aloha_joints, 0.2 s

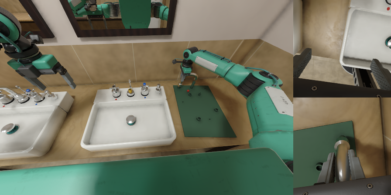R joints 80 39 -83 67 82 -87 -58, 729 -339 112, 0 -1 -100, 100 -8 0, 24. L joints 102 68 -77 122 -73 108 -123, 446 332 351, 0 1 -100, 0 -100 -1, 110. Torso joints 642. Base. Camera 132 -6 628, 63 -5 -77, -8 -100 0
[1.780, 1.187, -1.343, 2.122, -1.276, 1.887, -2.153, 1.00, 1.390, 0.686, -1.455, 1.163, 1.435, -1.519, -1.018, 0.21, 0.642, 0.000, 0.000, 0.000]

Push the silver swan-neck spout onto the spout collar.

[1.780, 1.189, -1.343, 2.123, -1.276, 1.887, -2.153, 1.00, 1.420, 0.687, -1.442, 1.197, 1.441, -1.563, -0.989, 0.00, 0.642, 0.000, 0.000, 0.000]
